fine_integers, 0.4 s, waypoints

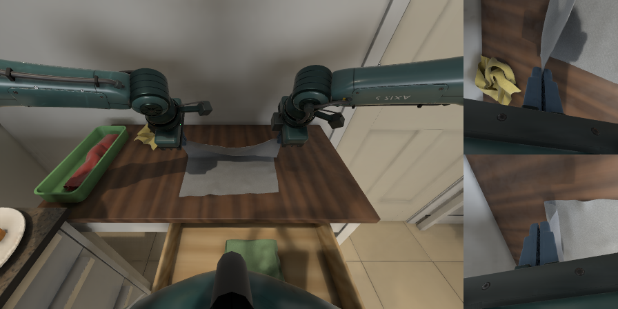R 527 -140 970, 49 -1 -87, -87 -1 -49, 2. L 517 138 970, 50 0 -87, -87 0 -50, 2. Base. Head 0 42. Camera 113 0 1280, 74 0 -67, 0 -100 0
52654,-14026,96969,-19447,19346,-5094,168,51652,13842,97007,-19322,19260,-5173,168,0,0,0,1,7318

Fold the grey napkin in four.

49599,-14003,94564,-18813,18729,-5947,282,48463,13860,94622,-18683,18613,-5981,278,2,1,0,2,7322
